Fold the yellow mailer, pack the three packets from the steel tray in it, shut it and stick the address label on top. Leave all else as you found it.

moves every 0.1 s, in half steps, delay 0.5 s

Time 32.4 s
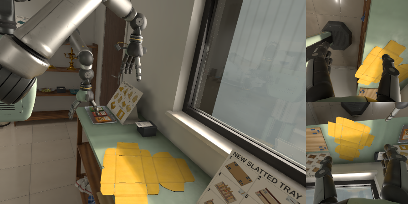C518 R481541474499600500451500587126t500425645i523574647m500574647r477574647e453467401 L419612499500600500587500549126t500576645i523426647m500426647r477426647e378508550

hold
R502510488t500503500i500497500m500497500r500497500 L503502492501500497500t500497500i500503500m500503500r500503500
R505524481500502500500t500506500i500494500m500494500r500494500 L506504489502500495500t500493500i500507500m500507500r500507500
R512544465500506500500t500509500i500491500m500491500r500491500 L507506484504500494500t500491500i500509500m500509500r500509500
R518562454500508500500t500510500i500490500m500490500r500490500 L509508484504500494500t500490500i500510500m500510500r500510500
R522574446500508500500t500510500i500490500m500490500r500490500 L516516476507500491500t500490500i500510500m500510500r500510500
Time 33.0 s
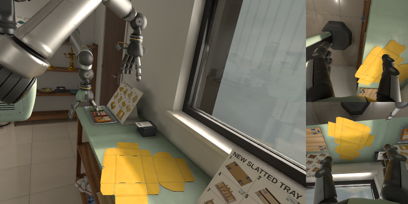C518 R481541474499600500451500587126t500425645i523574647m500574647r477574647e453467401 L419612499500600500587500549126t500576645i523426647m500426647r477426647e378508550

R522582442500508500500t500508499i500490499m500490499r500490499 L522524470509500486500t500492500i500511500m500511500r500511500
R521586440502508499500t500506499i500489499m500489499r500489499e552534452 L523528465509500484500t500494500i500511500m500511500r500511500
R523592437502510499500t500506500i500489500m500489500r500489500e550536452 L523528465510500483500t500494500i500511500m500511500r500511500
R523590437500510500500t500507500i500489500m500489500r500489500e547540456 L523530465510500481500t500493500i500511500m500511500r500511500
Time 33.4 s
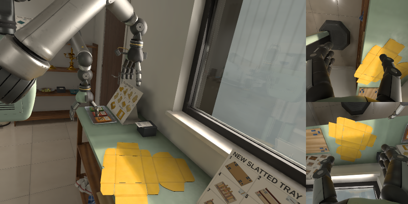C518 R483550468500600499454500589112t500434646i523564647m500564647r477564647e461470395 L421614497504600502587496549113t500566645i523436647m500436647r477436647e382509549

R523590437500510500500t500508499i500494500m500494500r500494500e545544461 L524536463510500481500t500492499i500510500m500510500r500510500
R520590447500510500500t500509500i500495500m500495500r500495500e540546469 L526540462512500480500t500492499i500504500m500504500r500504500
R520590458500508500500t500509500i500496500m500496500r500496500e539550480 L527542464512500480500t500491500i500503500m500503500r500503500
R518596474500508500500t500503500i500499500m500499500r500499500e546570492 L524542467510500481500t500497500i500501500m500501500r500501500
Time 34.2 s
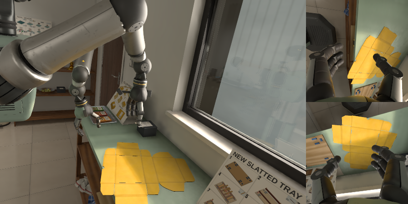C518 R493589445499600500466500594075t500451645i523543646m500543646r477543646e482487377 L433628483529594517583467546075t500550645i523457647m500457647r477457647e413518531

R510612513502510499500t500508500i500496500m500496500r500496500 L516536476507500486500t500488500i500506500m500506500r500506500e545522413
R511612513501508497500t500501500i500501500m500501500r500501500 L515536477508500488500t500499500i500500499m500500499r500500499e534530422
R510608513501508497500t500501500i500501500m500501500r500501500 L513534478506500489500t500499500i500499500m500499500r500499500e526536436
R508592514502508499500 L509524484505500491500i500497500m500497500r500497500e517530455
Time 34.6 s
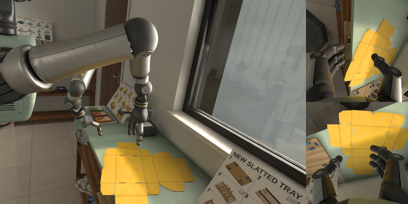C518 R497612445500600500473500596070t500453645i523541646m500541646r477541646e490504380 L438637477540589522578455543070t500547645i523459647m500459647r477459647e427528515

R507576512502506499500e505576517 L506516489503500492500e509526473
R504554509501504497500e505564507 L503514490502500495500r500499500
R501536504499504498500e502538510 L503512490502500495500
R499516503 L502506493
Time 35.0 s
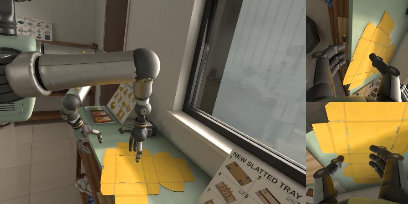C518 R500637448500600500480500598066t500457645i523540646m500540646r477540646e493521388 L442645472547584527573446541064t500542645i523461646m500461646r477461646e435534497

hold
R498496501502500499500
hold
hold
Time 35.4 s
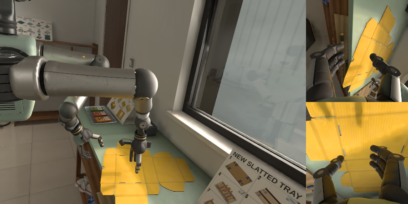C518 R501650450500600500484500599066t500457645i523541646m500541646r477541646e494533391 L444649469551581528571441539065t500543645i523460647m500460647r477460647e436539491

hold
L494500502
R496496500 L493500505
hold
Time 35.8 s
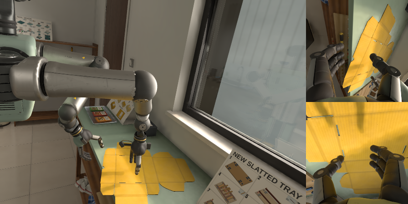C518 R501651450500600500484500599066t500457645i523541646m500541646r477541646e494534391 L445649469551581529571441539065t500543645i523460647m500460647r477459647e437540491

hold
hold
R496524501
R496550501
R496558501
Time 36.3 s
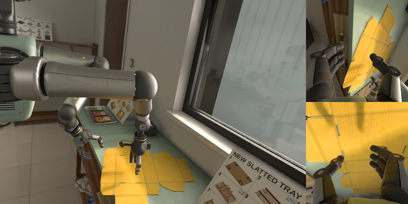C518 R501650450500600500484500599066t500457645i523541646m500541646r477541646e494533390 L444649470551581529571441539065t500543645i523460647m500460647r477459647e436540491

R499546503 L498498501
R498530501
R496518501 L497500499
R491516510500494500500t500501500 L498514501
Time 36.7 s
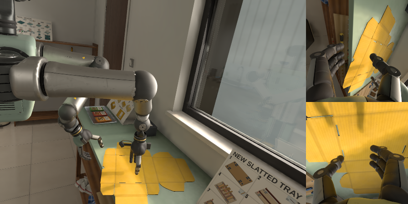C518 R501654450500600500484500599066t500457645i523541646m500541646r477541646e494537392 L444649470551581529571441539065t500543645i523460647m500460647r477459647e436540491

R485516521500486500500 L500530504
R477514535500480500500i500502501m500502501e488520530 L501542508
R472514543498476501500t500504500r500502501e484526536 L501546508
R471514541498476501500t500506500i500505502m500504501e483518543 L500538506
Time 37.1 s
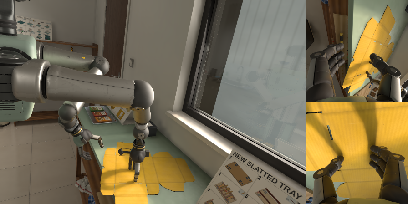C518 R501662450500600501484499599066t500457645i523541646m500541646r477541646e493542394 L444649470551581529571441539065t500543645i523460647m500460647r477459647e436540491

R469514542500476500500i500507502m500507501r500504501 L500528504e490528517
R469514542500476500500t500505500i500509502m500508501r500506501 L501520502e488526524
R469514542498476501500t500505500i500511502m500508501r500506501 L501514502e489522521
R472514537497478499500i500512502m500507501r500506501 L499506503e492512512
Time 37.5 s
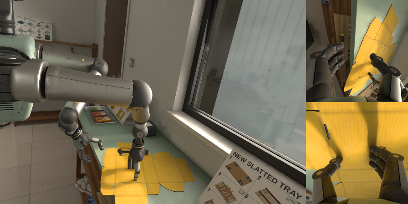C518 R499662455500600501475499597066t500454645i523537646m500537646r477539646e491544398 L444656470551581529571441539065t500543645i523460647m500460647r477459647e436546492

R476516531497482499500t500505500i500513501
R484520515i500514501m500507501r500506500
R492524497497500499500t500501500i500513501m500504501r500505500
R494526491r500505500
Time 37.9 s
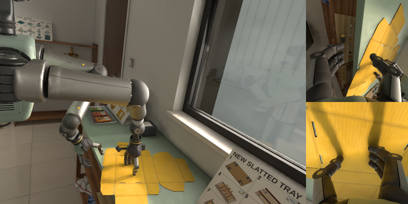C518 R495662463500600501459499591066t500456645i523535646m500539646r477539646e488544406 L445662471551581529571441539065t500543645i523460647m500460647r477459647e434552496

R493526494497502499500t500499501i500511501 L500500500
Rt500498501
Rt500497501m500501501r500499500
Rm500500501r500497500
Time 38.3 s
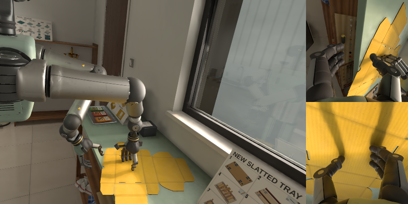C518 R493662468500600501450499587065t500460645i523540646m500542647r477541647e486544409 L445663471551581529571441539065t500543645i523460647m500460647r477459647e433552497

Rt500496501r500496500
Rt500495501
Ri500511501m500499501r500497500 L502500499
Rt500495501m500499500
Rt500494501
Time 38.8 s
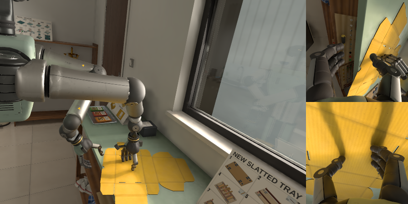C518 R493662468500600501450499587065t500460645i523541646m500543647r477543647e487544409 L445663471551581529571441539065t500543645i523460647m500460647r477459647e433552497

hold
Rt500494501
R495524493t500490501i500514501m500502501r500502500
R495520493t500486500i500518500m500506500r500506500
R495516493t500480500i500524499m500511500r500511500
R493512494t500476499i500529498m500516500r500516500
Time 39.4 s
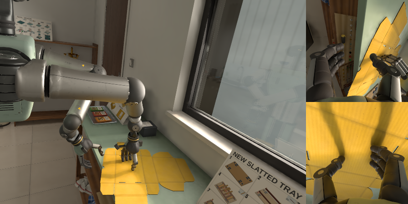C518 R493662468500600501450499587065t500459645i523541646m500542647r477541647e486544409 L445663471551581529571441539065t500543645i523460647m500460647r477459647e433552496

R491508499t500477497i500532496m500519499r500519499
R494502496t500477495i500515497m500520498r500519498
R495496498t500489498i500500501m500520497r500519497
R495488498t500497501i500496502m500519497r500511499
R497484499t500499502i500500502m500506500r500505501 L497498499
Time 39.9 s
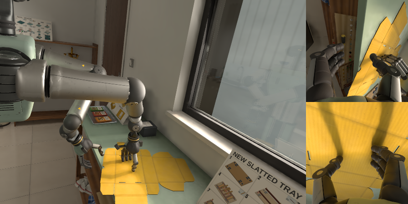C518 R493662467499600501451499587083t500447645i523550647m500548647r477547647e487544408 L445663471551581529571441539065t500543645i523460647m500460647r477459647e434552496

R499484498t500499503i500503501m500500502r500502502
R497486499500504500500t500497502i500504501
R497488497500508500500t500498501m500498502
R498490494500510500500
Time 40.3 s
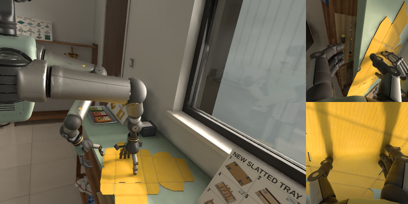C518 R492662467500600500451499587126t500427642i523571645m500572645r477570645e487543408 L445663471551581529571441539065t500543645i523460647m500460647r477459647e434552496

R499494492500516500500
R501496491500518500500m500499500
R500498489500518500500
R499498492500518500500
